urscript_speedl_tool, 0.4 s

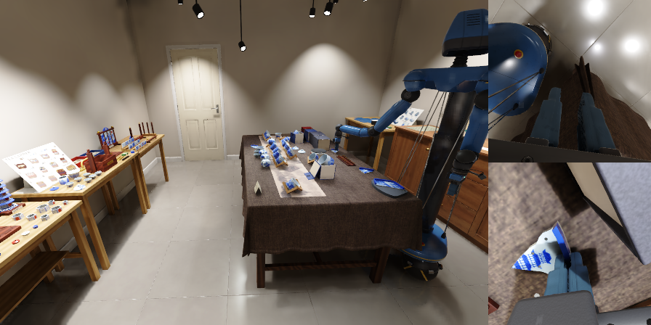R 922 692 2060, 0 100 0, 36 0 93, 6. L 1194 647 1086, 0 100 0, -85 0 -53, 22. Base. Camera 1504, -1 37 93, 100 3 0

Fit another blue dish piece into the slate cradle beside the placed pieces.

speedl(in_tool([-0.026, -0.076, -0.077, 0.02, 0.00, -0.21]), a=5) # right
rq_move(255) # right
speedl(in_tool([0.000, 0.000, 0.000, 0.00, 0.00, 0.00]), a=5) # left
rq_move(195) # left
set_base([0.000, 0.000, 0.000])
